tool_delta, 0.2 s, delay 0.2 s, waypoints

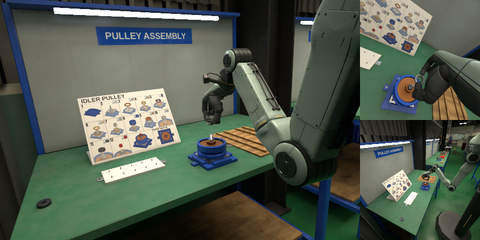R 103 211 794, -10 100 0, -28 -3 96, 14, tips 23 33 129, 23 78 131, 8 54 76, -13 52 68. Base. Camera 352, -2 23 97, 100 7 0

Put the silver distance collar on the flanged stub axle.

R499502501500501499486t499505498i501494497m500500500r500499500 B492500508
